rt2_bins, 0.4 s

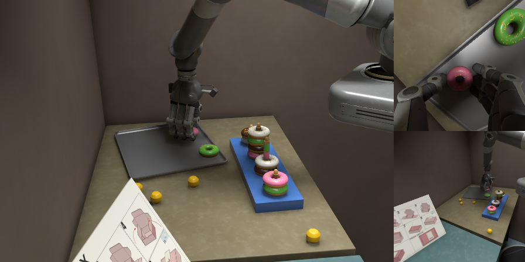R 647 83 35, 0 0 -100, -21 98 0, 56, tips 0 -40 176, 30 37 178, 0 39 178, -30 37 177. Camera -207 1144 629, 56 -72 -40, -80 -60 -3

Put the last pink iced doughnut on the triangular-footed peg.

0 95 138 158 128 128 118 188 128 128 128 128 128 128 128 128 128 128 128 128
